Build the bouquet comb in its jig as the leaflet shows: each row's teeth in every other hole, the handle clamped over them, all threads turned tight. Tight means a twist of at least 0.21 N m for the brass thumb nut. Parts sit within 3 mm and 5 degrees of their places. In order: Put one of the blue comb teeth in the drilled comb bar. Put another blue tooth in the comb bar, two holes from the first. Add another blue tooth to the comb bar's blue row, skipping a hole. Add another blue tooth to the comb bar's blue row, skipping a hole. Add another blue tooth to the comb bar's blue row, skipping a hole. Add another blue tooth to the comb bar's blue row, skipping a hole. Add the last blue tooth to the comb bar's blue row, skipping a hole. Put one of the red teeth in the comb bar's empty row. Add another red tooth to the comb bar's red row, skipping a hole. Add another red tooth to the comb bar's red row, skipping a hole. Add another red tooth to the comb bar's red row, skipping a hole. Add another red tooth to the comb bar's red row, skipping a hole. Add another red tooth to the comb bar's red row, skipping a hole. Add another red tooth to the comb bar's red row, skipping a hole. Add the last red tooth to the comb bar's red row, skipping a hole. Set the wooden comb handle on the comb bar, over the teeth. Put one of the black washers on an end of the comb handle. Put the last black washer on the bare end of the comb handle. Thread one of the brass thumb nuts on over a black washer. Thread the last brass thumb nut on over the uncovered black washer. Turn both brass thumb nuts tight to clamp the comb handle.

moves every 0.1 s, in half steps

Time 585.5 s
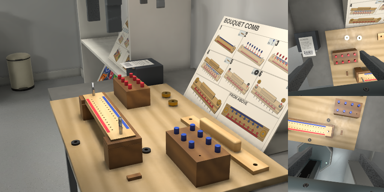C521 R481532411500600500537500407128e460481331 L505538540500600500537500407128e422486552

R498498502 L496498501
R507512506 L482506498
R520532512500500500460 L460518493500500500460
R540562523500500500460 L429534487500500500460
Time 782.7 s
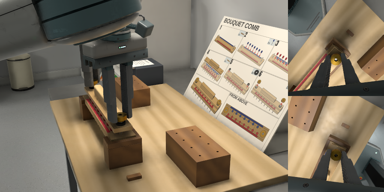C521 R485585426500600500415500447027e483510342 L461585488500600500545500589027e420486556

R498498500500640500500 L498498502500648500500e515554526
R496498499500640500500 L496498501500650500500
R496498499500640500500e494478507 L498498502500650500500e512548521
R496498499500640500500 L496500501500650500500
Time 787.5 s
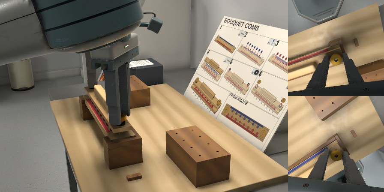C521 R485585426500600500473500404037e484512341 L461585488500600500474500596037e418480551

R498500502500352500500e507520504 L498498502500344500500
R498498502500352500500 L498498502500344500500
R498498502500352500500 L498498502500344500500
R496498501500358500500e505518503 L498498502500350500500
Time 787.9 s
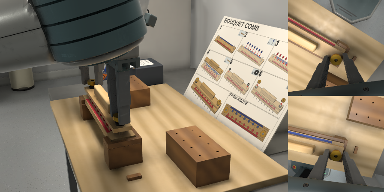C521 R485585426500600500552500415037e485516341 L461585488500600499409500542037e415471543

R496498499498396500500 L498498502500392500500
R498498500498442500463 L498496502500438500463
R498498502
hold
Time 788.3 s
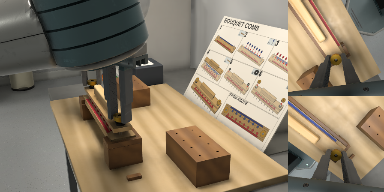C521 R485585426500600500579500438028e485517342 L461585488500600499400500506028e414466537

hold
R498498502500508500500 L498498502502508500500
R498498502500546500500 L498498502502550500500
R498498502500590500500 L498500502500596500500e515536542
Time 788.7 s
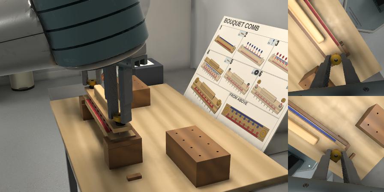C521 R485585426500600500571500429028e485517342 L461585488500600500402500519027e414466537

R498498502500626498500 L498500502500632500500
R498498502500642498500e496482501 L498500502498648500500
R498498502500646498500 L498500502498654500500
R498498502500648500500e495478503 L498500502498656500500
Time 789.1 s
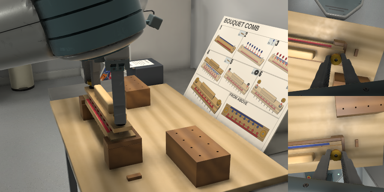C521 R485585426500600500501500400028e484514342 L461585488500600500446500584027e417474546

R498498502500648500500 L498500500498658500500
R498498500500648500500e495478503 L498500500498658500500e518564547
R498498500500648500500 L498500500498658500500
R498498500500650500500 L498500500498656500500
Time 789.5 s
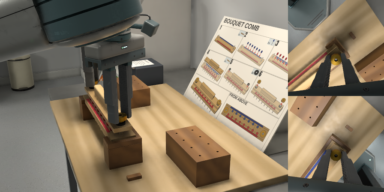C521 R485585426500600500427500432028e483511342 L461585489500600500531500595027e419484554

R498498500500650498500e495478505 L496500499500656500500e515560534
R498498500500650498500 L496500499500656500500
R498498502500648498500e493474505 L496500499500656500500e513552525
R498498502500648498500 L498500500500656500500
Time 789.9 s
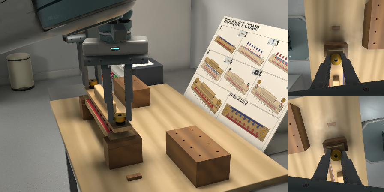C521 R485585426500600500400500508027e482507342 L461585489501600500593499538027e421493559

R498498502500648500500e494474507 L498500500500658500500e514550519
R498498502500648500500 L498500500500658500500
R498498502500648498500 L498500500500658500500e513546515
R498498502498648498500 L498500500500656500500
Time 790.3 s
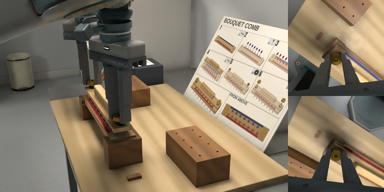C521 R485585426500600500439500579027e481503342 L461585489501600500588500453027e423501563

R498498500498650500500e494474511 L496500499500656500500
R498498500498650500500 L496500499500656500500
R498498500498650500500e491470512 L496500499500658500500e511540506
R498498500498648500500 L498500500500658500500
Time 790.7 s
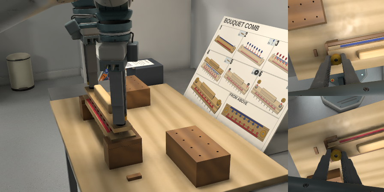C521 R485585426500600500517500598027e480499343 L461585489500600500520500402027e425508565

R498498500498648500500e491468514 L498500500500658500500
R498498500498648500500 L498500500500656500500e509536504
R498498500498648500500 L498500500500656500500
R498498500500642500500 L498500500500648498500
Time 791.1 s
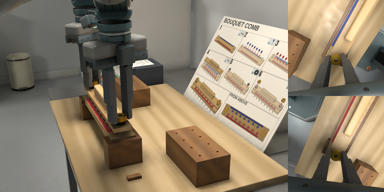C521 R485585426500600500584500554027e478494345 L461585488500600500438500422027e426513566

R498498500500604500500 L498500502500608498500
L498500502500562498500
hold
hold
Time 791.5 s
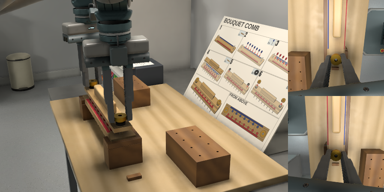C521 R485585426500600500598500522027e477492345 L461585488500600500414500450027e427517566

hold
hold
R496498499500500500510 L498500502500500500510
hold
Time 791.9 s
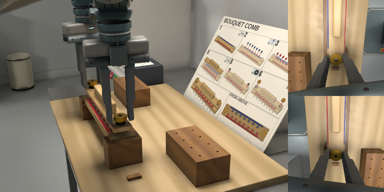C521 R485585426500600500598500521038e477492346 L461586489500600500413500450037e427517566

hold
R498498502
R498498502500476500500e505500507 L496498499500474498500e498488498
R498498502500432500500 L498498500500428498500
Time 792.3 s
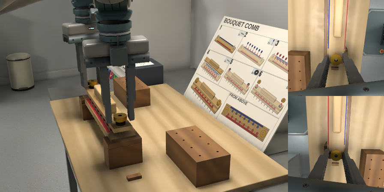C521 R485585426500600500596500527037e477492345 L461586489500600500417500444037e427517566

R498498502500390500500 L498498500500384500500
R498498500500364500500e513532495 L498498500500358500500e495470495
R498500500500354500500 L498498500500348502500
R498498500500352500500 L498498500500344500500e491460492
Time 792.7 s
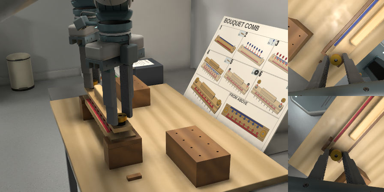C521 R485585426500600500553500585037e478496344 L462586488500600500479500402037e426512565

R498498502500352500500 L496498501500344500500
R498498502500352500500e513528499 L498498502500344500500
R498498500500352500500 L498498502500344500500
R498498500500352500500 L498498500498344500500e492464490
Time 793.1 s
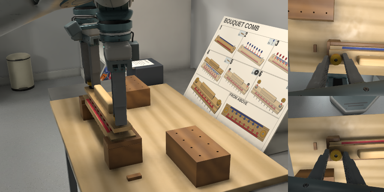C521 R485585426500600500474500596037e480501343 L461586489500600500561500421037e425505564

R498498500500352500500 L496498499498344500500
R498500502500352500500e511526498 L498498500500344500500
R498498502500352500500 L498498502500344500500
R498498502500352500500e507522497 L498498502500344500500e489456483
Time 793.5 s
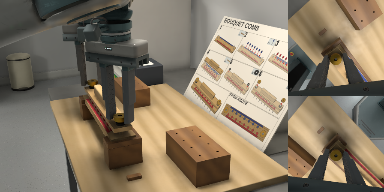C521 R485585426500600500411500546037e482505343 L461586488500600500600500496037e423499562

R498498502500352500500 L498498502500344500500
R496498499500350500500e507522497 L498498502500344500500
R496498501500350500500 L498498500500344500500
R498498502500352500500 L498498502500344498500e487450475
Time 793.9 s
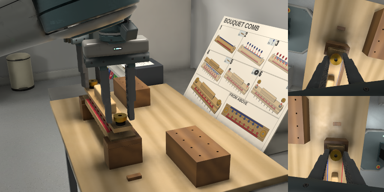C521 R484585426500600500406500465037e483508342 L461586488499600500567500574037e421492558

R498500502500352500500e508522500 L498498502500344498500
R498498500500352500500 L498498502500344498500
R498498500500352500500 L496496499500342500500e485444464
R498498500500352500500 L498498500500344500500
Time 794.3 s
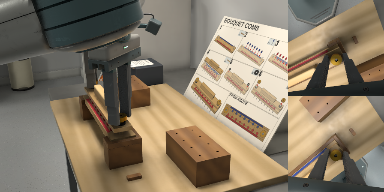C521 R485585426500600500463500407037e484512341 L461586488500600500486500599037e419483553

R498498502500352500500e507522506 L498498502500344500500
R498498502498352500500 L498498502500344500500
R498498502498350500500e507516506 L498498502500344500500e484440441
R496498501500350500500 L498498502500344500500
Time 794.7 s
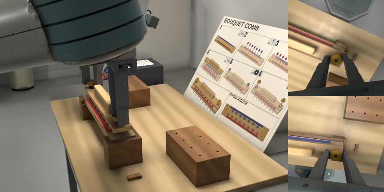C521 R485585426500600500544500410037e485515341 L461586488500600500415500553037e416473545

R498498502500376500500 L498496502500370500500
R498500500500420500500 L498496502500416498500
R498498502498462500463 L498498502500460498463
R498498502
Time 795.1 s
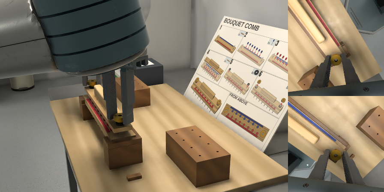C521 R485585426500600500578500438028e485518341 L461585488500600500400500508028e414466537

hold
hold
R498498502500526500500e498492498 L498500502500526500500
R498498502500570500500 L498500502500572500500
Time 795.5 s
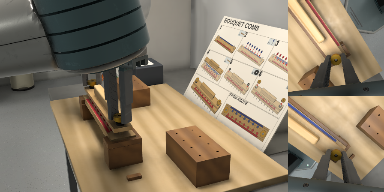C521 R485585426500600500575500433028e485518342 L461585488500600500401501514027e414466538

R498498502500610498500 L498500502500616500500
R498498502500634498500e496482501 L498500502500642500500
R498498502500644498500 L498500502500652500500
R498498500500648498500e494478501 L498500500500656500500
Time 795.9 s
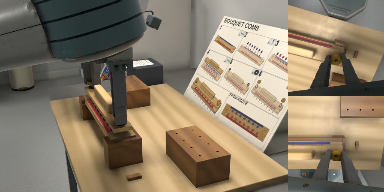C521 R485585426500600500511500401027e485515342 L461586488500600500439500579027e417475547

R498498500500648500500 L498500500500656500500
R498498500500648500500e495478503 L498500500500656500500e519562545
R498498500500648500500 L498500500500656500500
R498498500500648500500 L498500500500656500500
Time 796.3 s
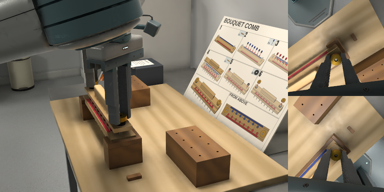C521 R485586426500600500435500424027e483511342 L461586488500600500521500598027e419484555

R498498500500648500500e495480505 L498500500500656500500e516556532
R498498500500650500500 L498500500500656500500
R498498502500650500500 L498500502500656500500
R498498500500648500500e494476507 L498500500500656500500e514552521
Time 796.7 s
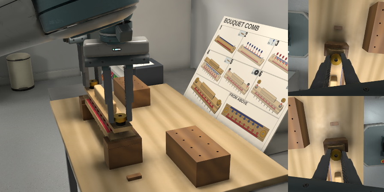C521 R485586426500600500400500498027e483508342 L461586488500600500588500547027e422493559

R496498499500648500500 L498500500500658500500
R496498499500648500500 L496500499500658500500
R496498499500648500500e494476509 L496500499500656500500e511546515
R496498501500648500500 L496500499500656500500
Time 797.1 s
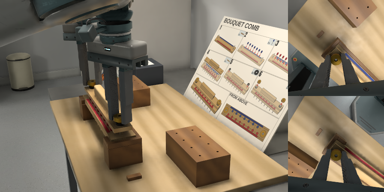C521 R485586426500600500430500572027e481505342 L462586488500600500592500462027e423501563

R496498501500648500500 L496500499500656500500e510540510
R496498501500648500500 L496500499500656500500
R498498502500648500500e493472513 L498500500500656500500
R498498502500650500500 L498500500500656500500
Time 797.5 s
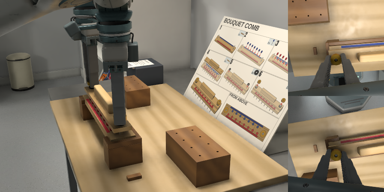C521 R485586426500600500506500600027e480500343 L461586488500600500530500405027e425507564

R498498502500650500500 L498500500500656500500e508536510
R498498502500648500500 L498500500500658500500
R498498502500648500500e491468514 L498500500500658500500
R498498502500648500500 L498500502500656500500
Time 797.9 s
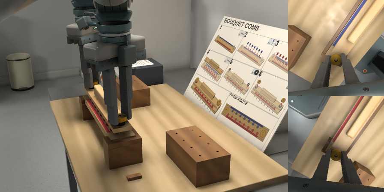C521 R485586426500600500578500563027e478496344 L461586488500600500446500416027e426513565

R498498502500624500500 L498500502500630500500e505528505
R498498502500580500500 L498500502500584500500
hold
hold
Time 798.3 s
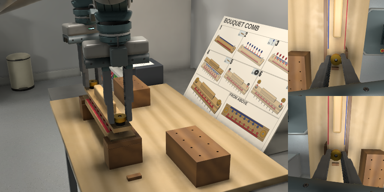C521 R485586426500600500597500523027e477492346 L461586488500600500414500449027e427516566

hold
hold
R498498502500500500510 L498500502500500500510
hold
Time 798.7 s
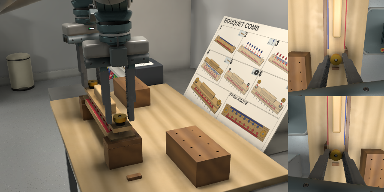C521 R485586426500600500597500522037e477492346 L461586489500600500413500450037e427516566

hold
L496498499
R498498500500492500500 L496498499500492500500
R498498500500454500500 L496498499500454500500
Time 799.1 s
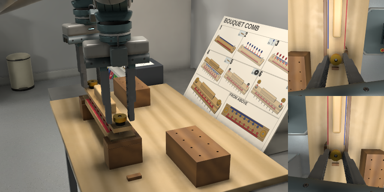C521 R485586426500600500597500525037e477492346 L461586488500600500415500448037e427516566

R498498502500410500500e509516498 L498498500500410500500
R498498502500376500500 L498498500500376500500
R498498502500362500500 L498498500500360498500e492468498
R498498500500356500500 L498498502500356498500
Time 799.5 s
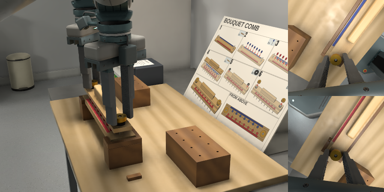C521 R485586426500600500562500579037e478495345 L461586488500600500465500406037e426513565

R498498500500354500500 L498498502500354500500
R498498500500354500500e511530496 L498498502498352500500e493470494
R498498502500354500500 L498498500498352500500
R498498502500352500500 L498498502500352500500e491464492
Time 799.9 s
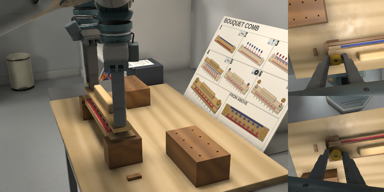C521 R485586426500600500485500599037e480500343 L461586488500600500545500410037e425508564

R496498501500352500500 L498498500500352500500
R498500500500352500500e509524496 L498498502500352500500
R498500500500354500500 L498498500498352500500e490464490
R498498500500354500500 L498498502498354500500
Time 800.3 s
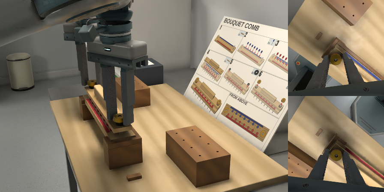C521 R485586426500600500417500556037e481504343 L462586488500600500596500472037e424502563

R496498501500354500500 L496498501500354500500
R498498502500352500500e509524498 L496498501500352500500e491460484
R498498502500352500500 L498498500500352500500
R498498502500352500500 L498498502500352500500
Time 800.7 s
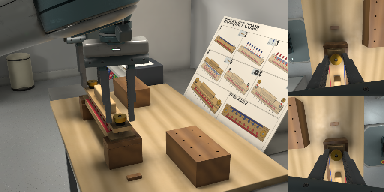C521 R485586426500600500403500477037e483508342 L461586488500600500586500552037e422495560

R496498501500354500500e508522500 L498498502500352500500e489454477
R498498500500354500500 L498498502500352498500
R498498500500354500500e506518501 L498498500500352500500
R498498500500352500500 L498498500500354500500
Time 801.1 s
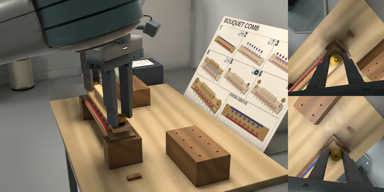C521 R485586426500600500451500413037e484512341 L461586488500600500520500598037e420487556

R498498502500352500500 L498498500500354500500
R498500502500354500500e507520504 L498498502500354500500e486448460
R498498502498354500500 L498498502500352500500
R498498500498354500500 L498496502500352500500
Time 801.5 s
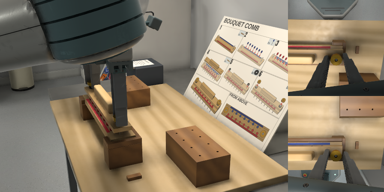C521 R485586426500600500530500405037e484515341 L461586488500600500442500581037e418479550

R496498501498360500500e507516504 L498496502500360500500
R498498502500398500500 L498498502500398500500
R498498502500442500463 L498498502500442500463
hold
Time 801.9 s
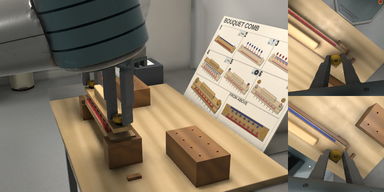C521 R485586426500600500575500434029e485517341 L461586488500600499408500540028e416472544

hold
hold
R498498502500508500500 L498498502500508498500
R498498502500544500500 L498498502500550498500
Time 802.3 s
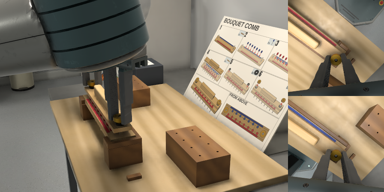C521 R485586426500600500574500433028e485517341 L461586488500600500409500540028e416471543

R498498502500588500500e498490502 L498498502500596498500
R498498502500622500500 L498498502500632500500
R498498502500638500500 L498498502500648500500e518562549
R498498502500642500500 L498498502500654500500
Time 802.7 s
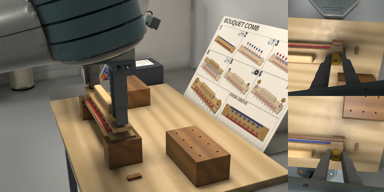C521 R485586426500600500519500402028e485515341 L461586488500600500457500590028e418479550

R498498500500644500500e495480503 L498498500500656500500
R498498502500644500500 L498498500500656500500
R498498502500644500500 L498498500498656500500e515558536
R498498502500644500500 L498500500498656500500
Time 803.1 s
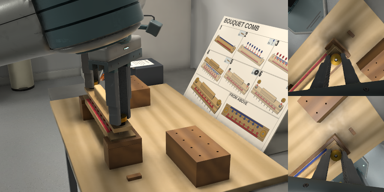C521 R485586426500600500442500418028e484512341 L461586489500600501541500591027e420488556

R498498502500644500500e495478503 L498500500498656500500
R496498501500644500500 L496500499498656500500
R498498502500644500500 L496500499500656500500e513550523
R498498502500644500500 L496500499500658500500
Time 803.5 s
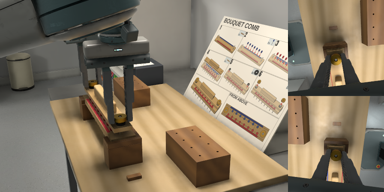C521 R485586426500600500401500485028e483509342 L461586489501600500596499527027e422496561

R498498502500644500500e496478507 L498500500500658500500e511546517
R498498502500644500500 L498500500500656500500
R498498502500636500500 L498500500500648500500
R498498502500598500500 L498500500500608500500
